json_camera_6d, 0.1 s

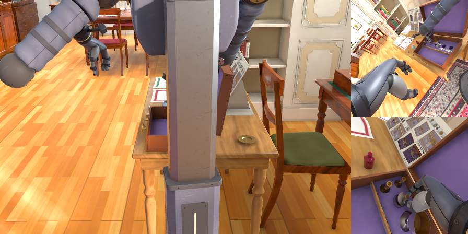R 78 -30 1756, 2 92 39, 80 -24 54, 3, tips 16 33 124, 16 58 126, 7 45 63, -10 43 56, -22 42 51. L -284 -179 1379, 2 92 38, -38 36 -85, 52, tips 15 -13 125, 23 -81 126, 6 -80 125, -10 -40 66, -22 -39 59. Base. Camera 742, -2 -92 -39
{"right": {"position": [0.078, -0.030, 1.756], "rotation": [-0.595, -0.299, 0.746, 0.804, -0.244, 0.543], "gripper": 0.003, "thumb": [0.016, 0.033, 0.124], "index": [0.016, 0.058, 0.126], "middle": [0.007, 0.045, 0.063], "ring": [-0.010, 0.043, 0.056], "little": [-0.022, 0.042, 0.051]}, "left": {"position": [-0.284, -0.179, 1.379], "rotation": [0.924, 0.133, -0.359, -0.382, 0.361, -0.851], "gripper": 0.052, "thumb": [0.015, -0.013, 0.125], "index": [0.023, -0.081, 0.126], "middle": [0.006, -0.080, 0.125], "ring": [-0.010, -0.040, 0.066], "little": [-0.022, -0.039, 0.059]}, "base": [0.000, 0.000, 0.000]}

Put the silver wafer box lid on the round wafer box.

{"right": {"position": [0.077, -0.029, 1.756], "rotation": [-0.588, -0.301, 0.751, 0.808, -0.241, 0.537], "gripper": 0.000, "thumb": [0.018, 0.049, 0.118], "index": [0.019, 0.042, 0.120], "middle": [0.007, 0.045, 0.062], "ring": [-0.010, 0.043, 0.056], "little": [-0.021, 0.042, 0.051]}, "left": {"position": [-0.284, -0.179, 1.380], "rotation": [0.924, 0.133, -0.359, -0.382, 0.361, -0.851], "gripper": 0.052, "thumb": [0.015, -0.014, 0.125], "index": [0.023, -0.081, 0.126], "middle": [0.006, -0.081, 0.125], "ring": [-0.010, -0.040, 0.066], "little": [-0.021, -0.039, 0.059]}, "base": [0.000, 0.000, 0.000]}
